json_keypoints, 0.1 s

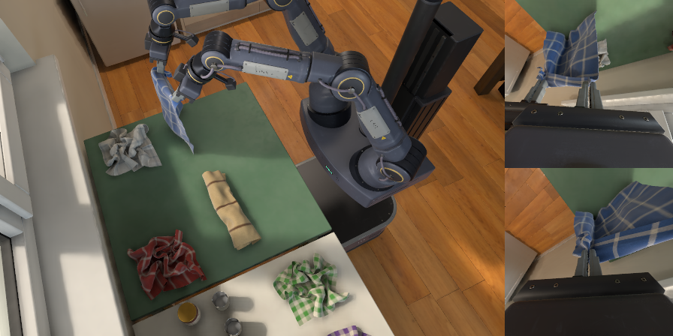R 576 -360 1051, 23 -13 -96, 50 87 0, 3. L 575 -191 1096, 49 -34 -80, 57 82 0, 3. Base. Camera 651 490 1867, -19 -44 -88, -90 44 -3
{"right": {"points": [548.3, -344.6, 1167.2, 570.4, -369.9, 1051.4, 581.8, -350.0, 1051.5]}, "left": {"points": [515.9, -150.1, 1192.4, 581.7, -181.7, 1096.5, 568.7, -200.3, 1096.4]}, "base": [0.0, 0.0, 0.000]}

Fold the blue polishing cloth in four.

{"right": {"points": [562.1, -339.3, 1163.9, 593.1, -372.0, 1051.9, 605.7, -350.3, 1051.9]}, "left": {"points": [533.4, -146.4, 1185.6, 606.0, -181.5, 1095.9, 591.9, -201.6, 1095.8]}}
